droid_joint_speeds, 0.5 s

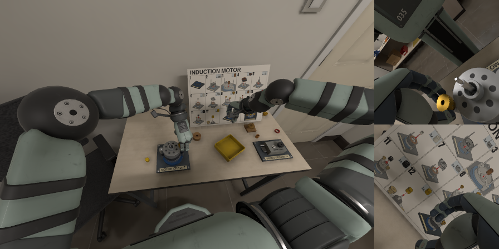R joints 159 63 24 124 56 10 -32, 463 -345 113, 0 0 -100, 99 -14 0, 40, tips 13 13 105, 20 66 106, 6 66 105, -8 34 55. L joints 126 -12 43 76 2 -80 -133, 384 -77 105, 0 0 -100, 99 11 0, 22, tips 14 -20 105, 20 -55 106, 5 -55 106, -9 -36 47. Torso joints 633. Base. Head -16 51. Camera 127 -25 561, 61 -17 -78, -28 -96 0

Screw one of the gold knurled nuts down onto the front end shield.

[0.00, 0.01, -0.01, 0.00, 0.00, 0.00, -0.01, 0.51, 0.000, 0.000, 0.000, 0.000, 0.000, 0.000, 0.000, 0.000, 0.000, 0.000, 0.000, 0.000, -0.12, 0.80, 0.56, 0.89, 0.59, 1.55, 1.40, 0.63, 0.001, 0.010, 0.000, 0.000, -0.012, 0.000, 0.000, -0.009, 0.000, 0.000, 0.002, 0.006, 0.002, 0.000, 0.000, 0.000, 0.00, 0.00]
